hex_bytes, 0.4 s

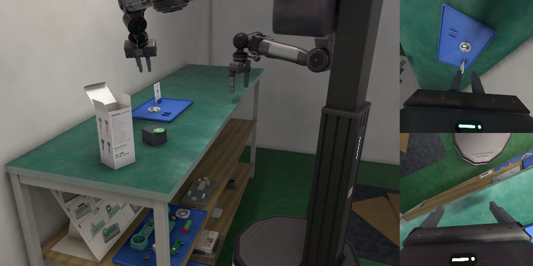R 180 412 1572, 0 100 0, -62 0 -79, 110. L -210 277 1348, 4 86 51, -100 6 -1, 22. Base. Camera 473, 0 38 93, 100 0 0

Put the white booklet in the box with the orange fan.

800800800800800800000443784AFB94F7F1A09CD9800800800
